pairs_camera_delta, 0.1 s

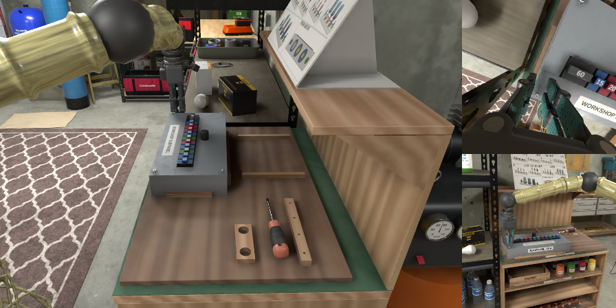R -186 -172 1177, 0 86 51, 14 51 -85, 22. Camera 558, 1 -86 -50

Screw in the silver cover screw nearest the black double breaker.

position x=-1 y=+4 z=+2 rotation rx=-0.5 ry=-0.2 rz=+0.8
